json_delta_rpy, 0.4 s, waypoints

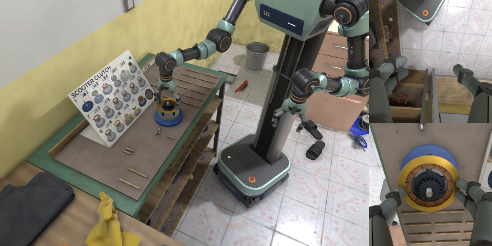R 593 -194 109, 1 -1 -100, 48 -88 1, 86, tips 0 -52 146, 12 51 146, -12 51 146. L 289 278 159, 0 -1 -100, -51 86 -1, 78, tips 0 48 145, 12 -47 147, -12 -47 147. Base. Camera 1068 651 940, -39 -58 -71, -82 57 -1

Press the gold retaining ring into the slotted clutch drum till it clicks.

{"right": {"position": {"x": -0.7, "y": -0.2, "z": 2.9}, "rotation": {"roll": -0.1, "pitch": 0.0, "yaw": 0.0}, "grip": 0.74, "thumb": {"thumb_x": 0.0, "thumb_y": -4.9, "thumb_z": 0.0}, "index": {"index_x": 0.0, "index_y": 4.1, "index_z": 0.3}, "middle": {"middle_x": 0.0, "middle_y": 5.1, "middle_z": 0.4}}, "left": {"position": {"x": -0.4, "y": -0.1, "z": 0.0}, "thumb": {"thumb_x": 0.0, "thumb_y": -0.1, "thumb_z": -0.1}, "index": {"index_x": 0.0, "index_y": -0.7, "index_z": 0.0}, "middle": {"middle_x": 0.0, "middle_y": -0.9, "middle_z": 0.0}}}
